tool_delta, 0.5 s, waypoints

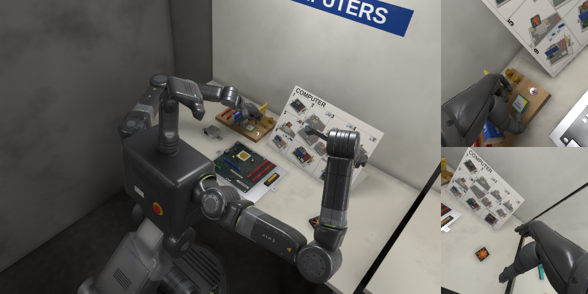R 367 776 707, 0 100 0, 69 0 72, 96, tips 15 -12 123, 21 106 124, 4 106 125, -13 107 122, -28 104 102. L 150 1060 1260, 3 100 1, -88 4 -47, 34, tips 15 -13 110, 15 -80 111, 6 -43 75, -10 -40 66, -21 -39 60. Base. Camera 1110, 0 69 72, 100 -1 0

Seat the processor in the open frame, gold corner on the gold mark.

R500500500500500500500 L500501512499499500501t500500500i500500500m501500500r500500500l499500500 B500500500
